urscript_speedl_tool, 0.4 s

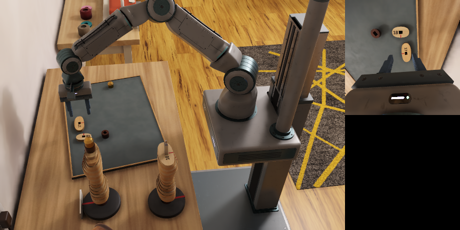R -340 923 1028, 0 100 0, -98 0 -21, 52. Base. Camera 1014, 0 67 74, 100 -1 0

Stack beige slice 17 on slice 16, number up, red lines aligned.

speedl(in_tool([-0.029, 0.019, 0.061, 0.00, 0.00, 0.00]), a=5)
rq_move(133)
set_base([0.000, 0.000, 0.000])
